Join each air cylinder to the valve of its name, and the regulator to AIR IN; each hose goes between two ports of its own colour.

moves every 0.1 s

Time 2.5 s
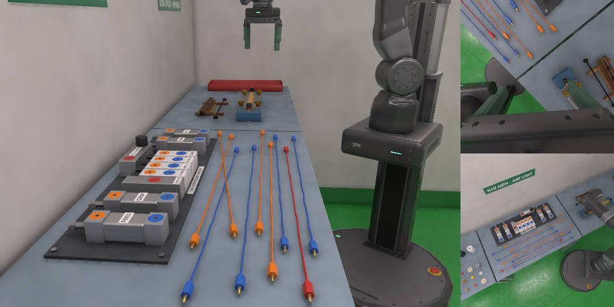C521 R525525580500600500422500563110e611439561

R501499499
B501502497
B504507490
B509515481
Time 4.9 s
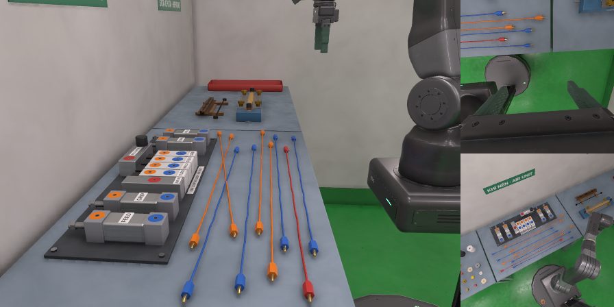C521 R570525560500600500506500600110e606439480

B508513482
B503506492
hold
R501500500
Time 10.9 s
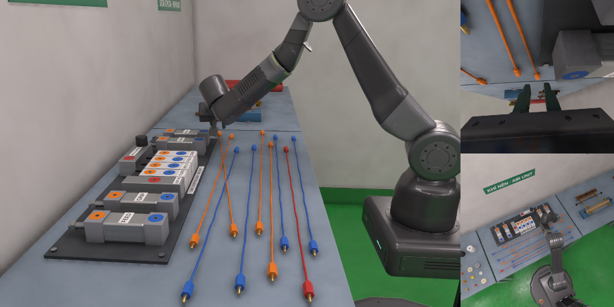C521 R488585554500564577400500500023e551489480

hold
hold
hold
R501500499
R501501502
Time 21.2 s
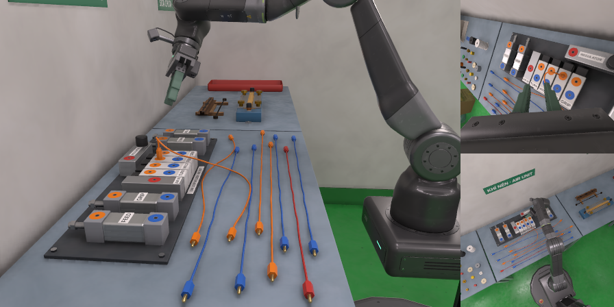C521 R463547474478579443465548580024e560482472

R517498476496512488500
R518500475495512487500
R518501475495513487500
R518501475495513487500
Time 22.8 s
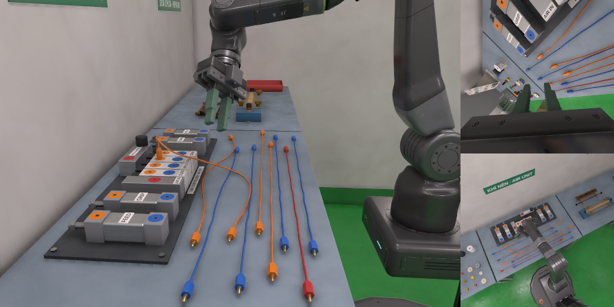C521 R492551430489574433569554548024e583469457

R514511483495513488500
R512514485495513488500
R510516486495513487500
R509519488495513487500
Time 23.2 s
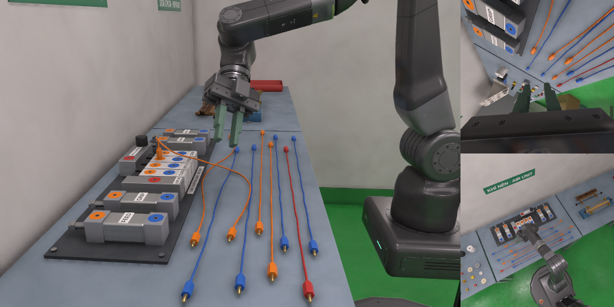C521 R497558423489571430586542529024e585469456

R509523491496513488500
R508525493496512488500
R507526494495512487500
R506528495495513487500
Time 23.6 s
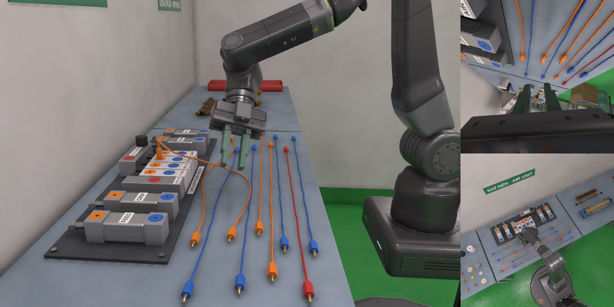C521 R500569420489568427596525508024e581470455

R506528495495513488500
R505527494495513488500
R503527494496513487500
R502522495496511489500
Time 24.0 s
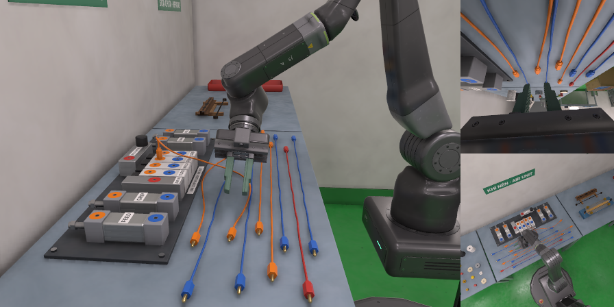C521 R502582418487565425599506488024e573473455

R501515496497508493500
R501508498499505496500
R501502499
hold
hold
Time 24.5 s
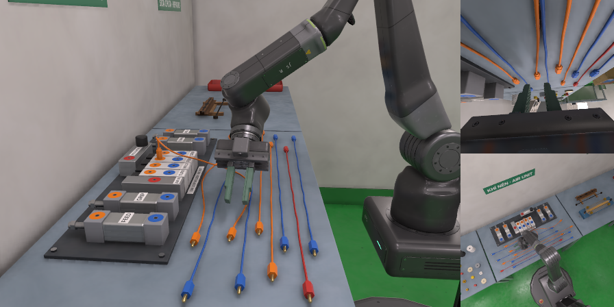C521 R502585417486564425598500481024e570475455

hold
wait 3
R499503493
R497507486
R497510480
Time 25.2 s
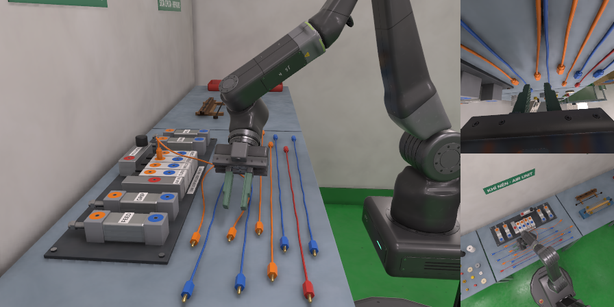C521 R501587413486564425598500482024e569475454

R497512478
R497513482
R498512489
R500509494
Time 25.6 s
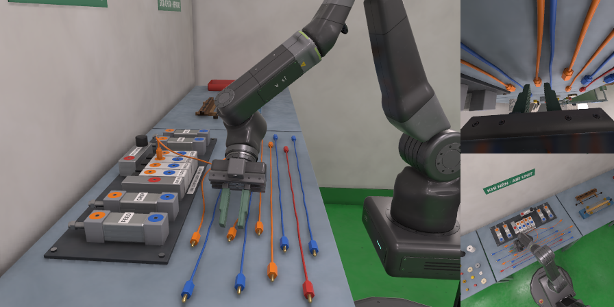C521 R499593406486565425598500482024e564478450

R501506496
R501503498
hold
hold
R501499501499499500476
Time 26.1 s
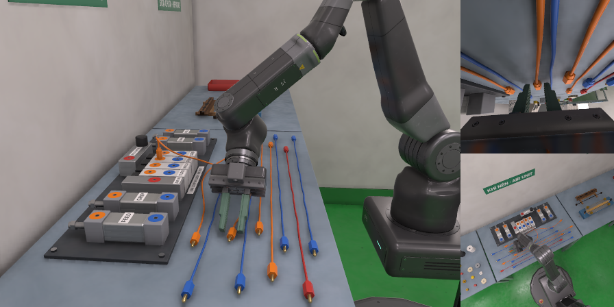C521 R499594405486565425598500482024e562479449

hold
R501500500500500500500
hold
R501499500
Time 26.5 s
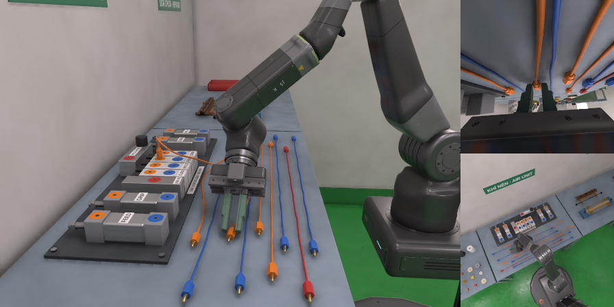C521 R499594405486564424598500482014e562479449

hold
hold
hold
R501491503502499501500
R501482505504498501500
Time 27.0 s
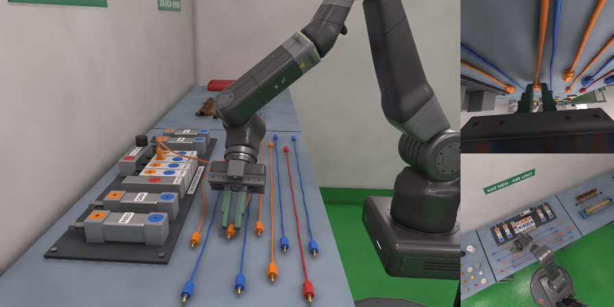C521 R499592406487566426599501483014e563479449

R499474506507497502500
R495470506509496503500
R490471504512494504500
R487476501514493505500
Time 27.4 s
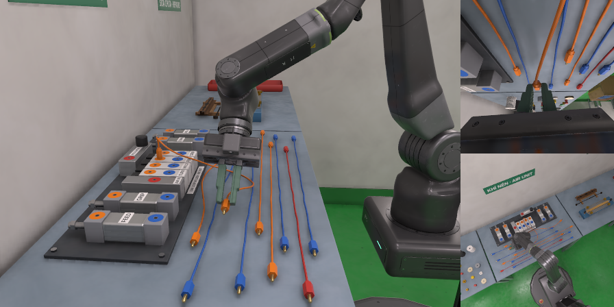C521 R496580408489576436599508492014e573474448

R484479500516493505500
R483481499516492505500
R481483498516492505500
R479485499516492506500
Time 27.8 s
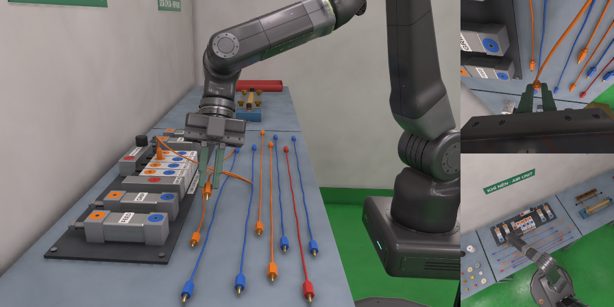C521 R489573407489587452599515505014e575473444

R478487499516492506500
R478490499517493505500
R476493499517493505500
R475495499516492506500
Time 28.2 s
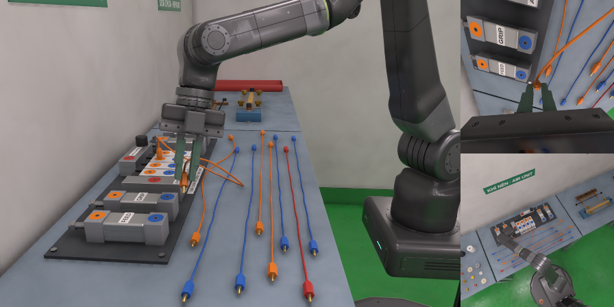C521 R477568407486596477595520523014e571476438

R474497499516492506500
R473497499516492505500
R473497499516492505500
R472497499516492506500
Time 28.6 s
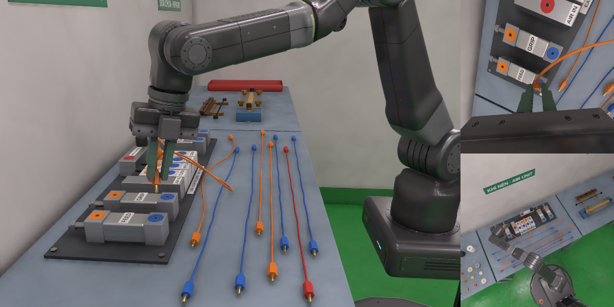C521 R464567406479598499590519539014e563482431

R473497499516492506500
R473497500516492506500
R472496499516493506500
R472496499517493505500
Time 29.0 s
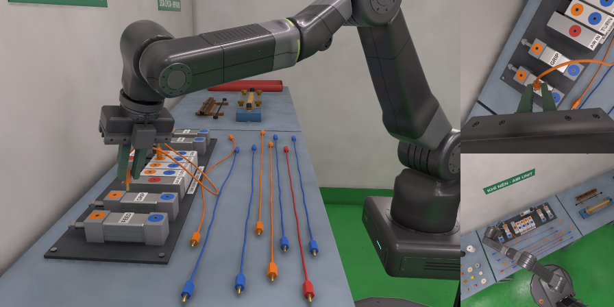C521 R451566405470593520583515554014e555490423

R472497499517492505500
R473498499516492506500
R477503497516492506500
R483511495516492505500
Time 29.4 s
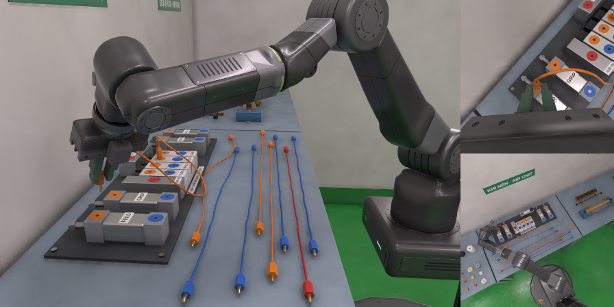C521 R440567403460583539575505566014e548500416

R490518495513493505500
R495520496509495504500
R500516499505498502500
R503511500
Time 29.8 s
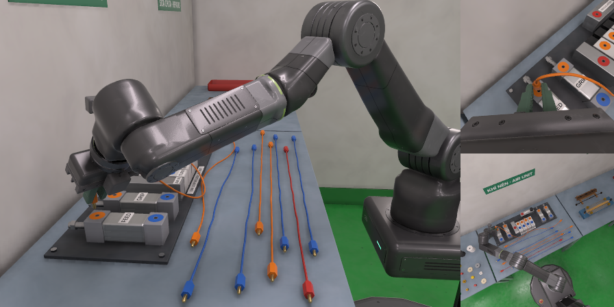C521 R438574402454576546571500571014e545505411

R503505501
hold
R501499501
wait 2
R501502501
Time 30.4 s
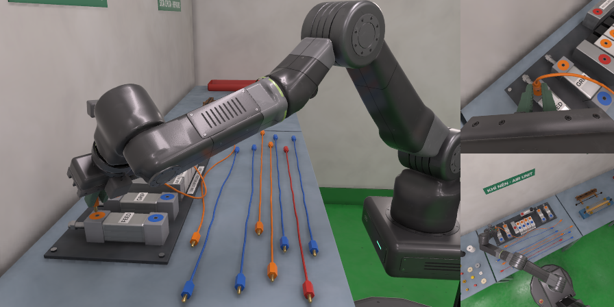C521 R438576402454576546571500571014e545505411

R501506501
R501508501
R501507501
hold
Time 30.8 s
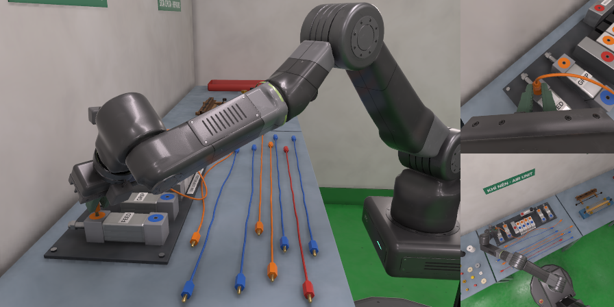C521 R438579402454576546571500571014e545506411

R501503501
hold
hold
R501507501499500499500
R501512501498500498500
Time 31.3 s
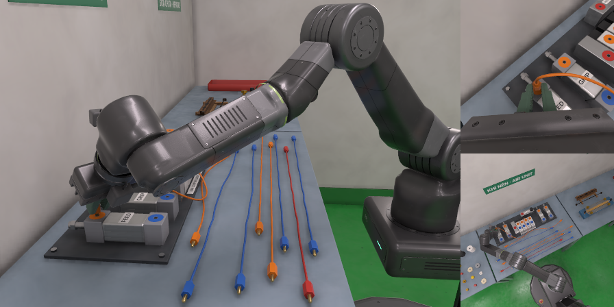C521 R438579402454576546571500571014e544507411

R500514501498500498500
R500517501498500497500
R500520502
R500520502497499497500
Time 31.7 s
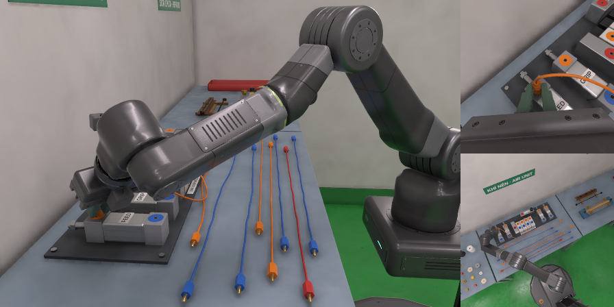C521 R438581402454576545571501571014e544508410

hold
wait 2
R500518502
R500512502499501497500
R501506501500501498500
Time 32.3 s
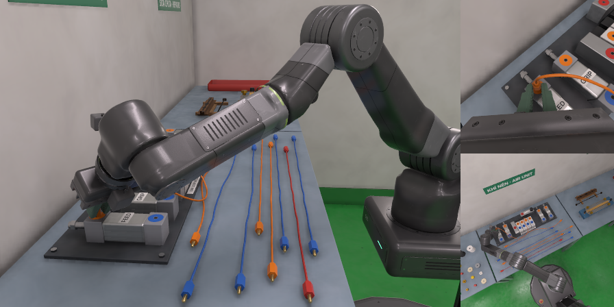C521 R438581402453576545570501571014e544507411

R501501501500500499500
R501497501
hold
R501497501500500500500
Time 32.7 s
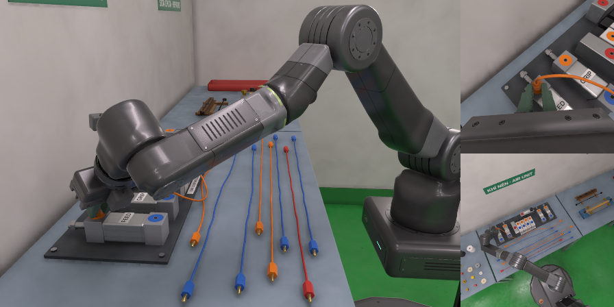C521 R438581402454577545571500571014e544507411

hold
hold
R501497501500500501510
hold
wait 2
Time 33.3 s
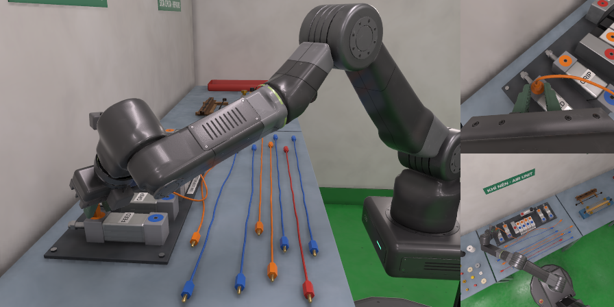C521 R438581402454576545570501571024e544506411

hold
hold
R502496500
R504490498
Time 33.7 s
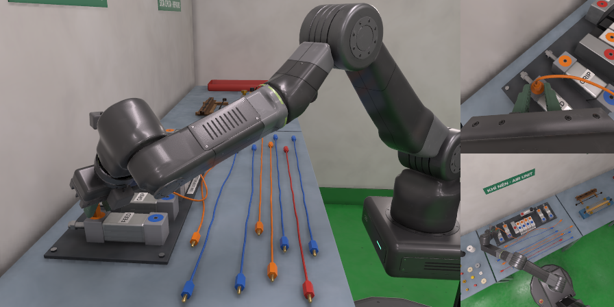C521 R439580402454576545571501571024e545506411

R506480495498501499500
R509471493495503498500
R510466492491505497500
R509464492487507497500
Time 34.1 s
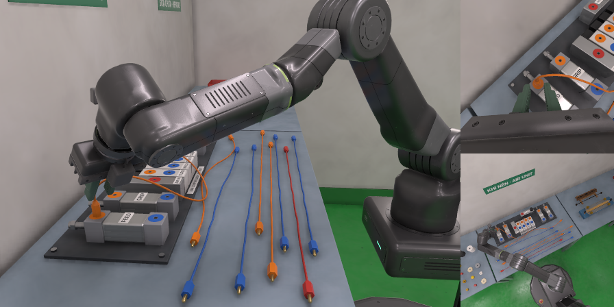C521 R442569399458581541574504568024e548502412

R507464494484508496500
R507465496484508496500
R509470499484508496500
R513475502484508495500
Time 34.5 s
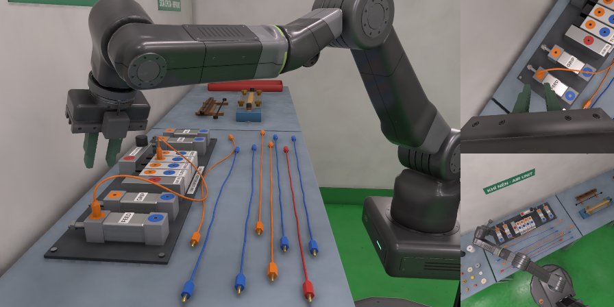C521 R445555396467591525582514556024e550498416

R518481505484508495500
R523488509484508496500
R527494513484508496500
R531499515484508496500
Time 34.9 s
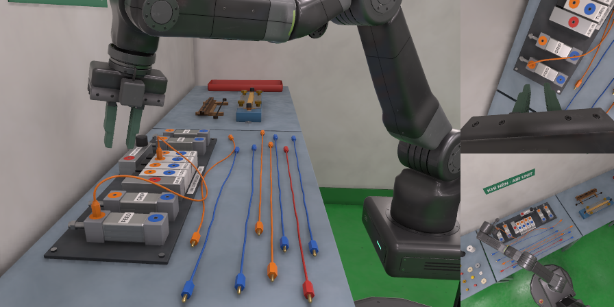C521 R454549400475597505589520541024e557488425

R532502517484508496500
R533502517484508495500
R531504517484508495500
R529507515484508495500
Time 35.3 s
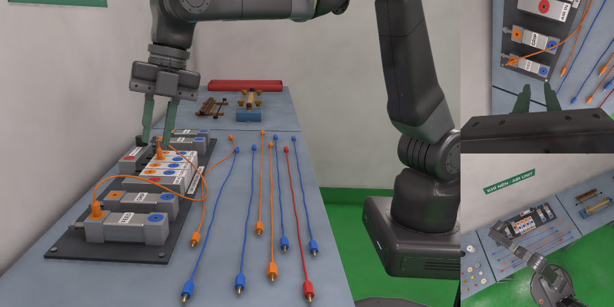C521 R468551407481597484594523524024e568478436

R527510513484508495500
R524514512485508496500
R521518510485508496500
R518521508484508495500
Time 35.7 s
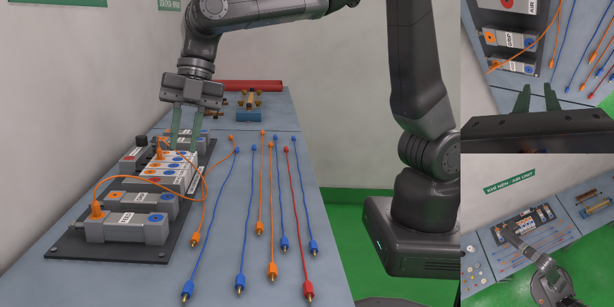C521 R477556411484593466597521509024e575473444

R515525506484508495500
R512529504484508496500
R510532503484508496500
R509532503485508496500
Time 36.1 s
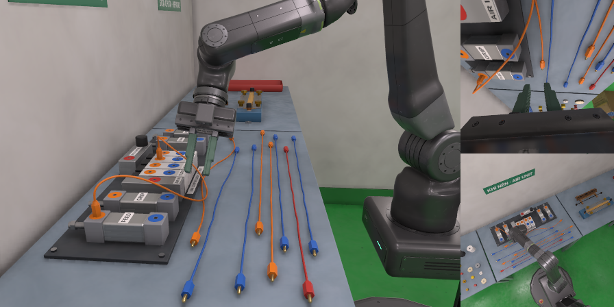C521 R483568413484583446599514492024e573474448

R507531502485508496500
R505529499484508496500
R503523497486507496500
R502515497490505497500
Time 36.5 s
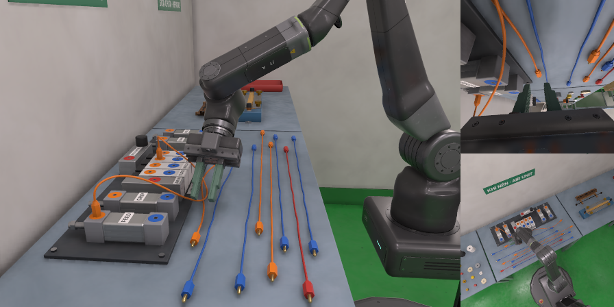C521 R485583413481568429597503476024e565478452

R501507497495503499500
R501502499498501500500
R501500500
hold
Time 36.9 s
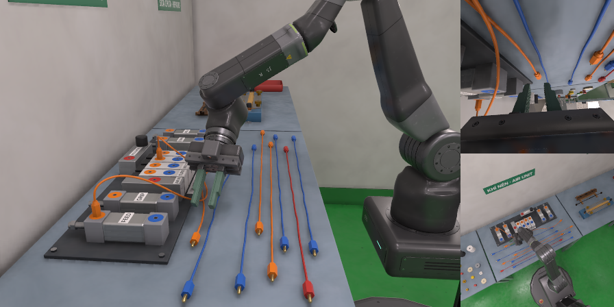C521 R485585413480564426596500474024e562479453

hold
R499503493
R497506485500499500500
R496510479
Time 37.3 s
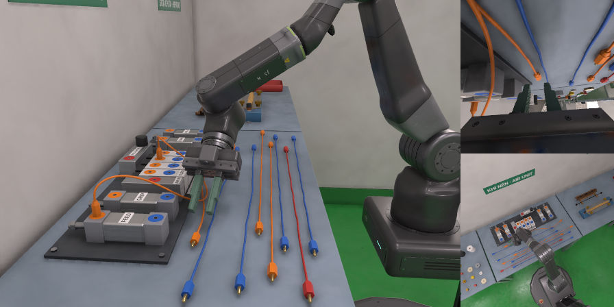C521 R484587408480564426597500475024e561480451

R495512478500499500500
R496512482
R498511488
R500509493
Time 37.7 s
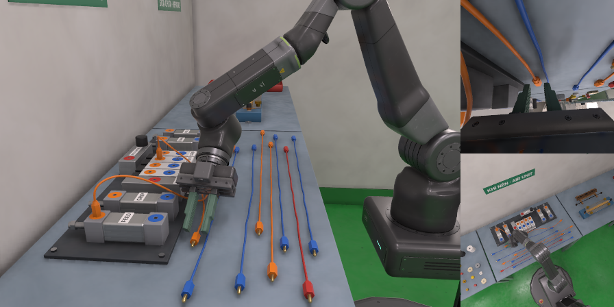C521 R483592402481564426597500475024e556483447

R500506497
R500503499
hold
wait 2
R501499500500500500476
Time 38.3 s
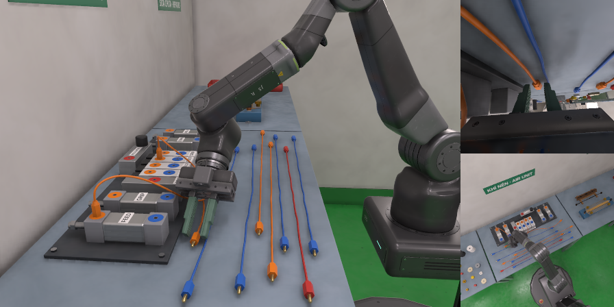C521 R482594400481564426597500475024e555484446

hold
hold
hold
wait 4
R502491504501499500500
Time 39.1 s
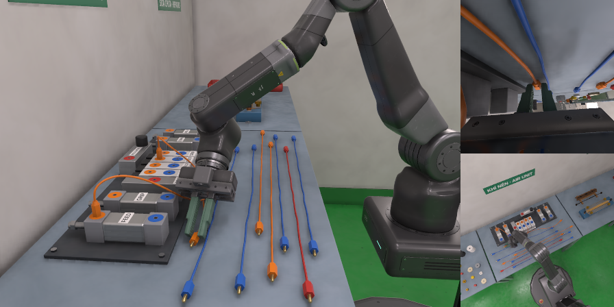C521 R482594400481564426597500475014e555484446

R502481507504499500500
R500470511507498501500
R499462514510497501500
R496460517514496500500
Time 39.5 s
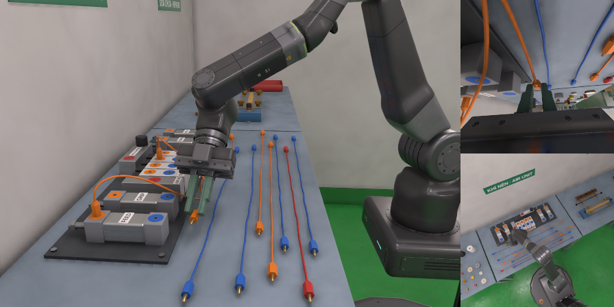C521 R482584404483570430598502478014e564479447

R493460519516495501500
R491461521517495501500
R491461522518495501500
R490463523518495501500
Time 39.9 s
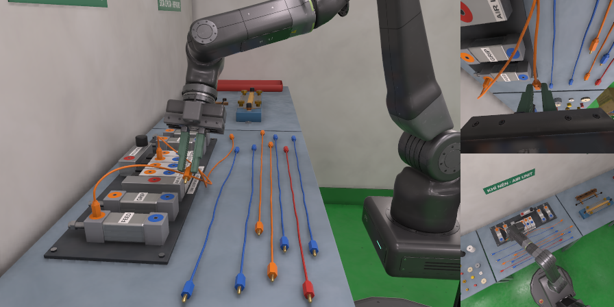C521 R478565414487586451599508488014e571475447

R489465525518495501500
R487469527518495501500
R486473529519494501500
R484477532519494501500
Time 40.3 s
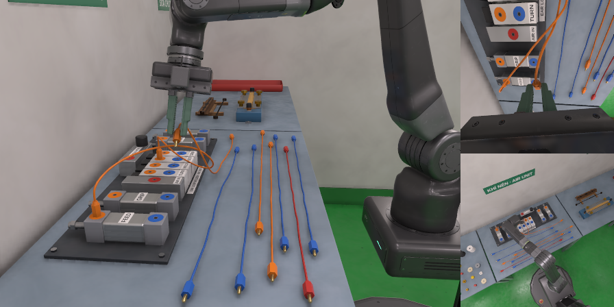C521 R472551426488596476599512499014e570475445

R482481535518495501500
R480486538518495501500
R479489539518495501500
R478491541518495501500
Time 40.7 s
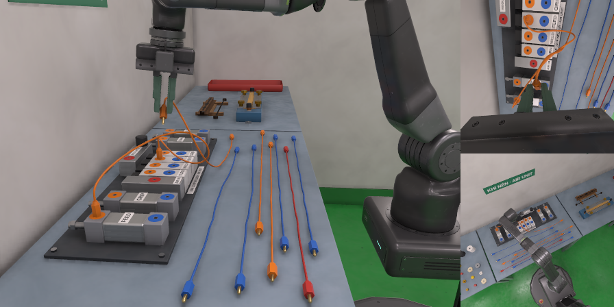C521 R463544442488599502599512510014e562480445

R478494543518494501500
R478497542519494501500
R479501538519495502500
R484510528518495502500
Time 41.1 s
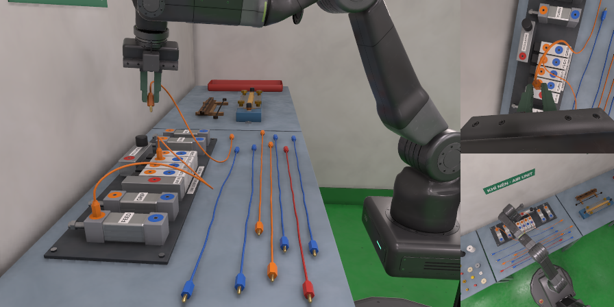C521 R453543460485595529597509521014e554485445

R490520518518494502500
R496531507518494501500
R500538499517495501500
R502541497514496501500
